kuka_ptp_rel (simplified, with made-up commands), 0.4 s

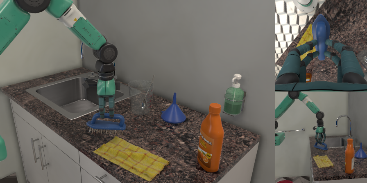R joints 11 37 101 0 42 -61, 543 -92 148, 0 0 -100, 64 77 0, 19, tips 19 -16 146, 18 19 146, -18 16 145, -18 -13 145. Torso joints 932. Camera 8 -855 636, 62 68 -39, 74 -67 1

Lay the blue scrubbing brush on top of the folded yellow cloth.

PTP_REL {A1 7.84, A2 2.74, A3 -5.55, A4 -0.44, A5 2.68, A6 8.72}
GRIP(4.6)
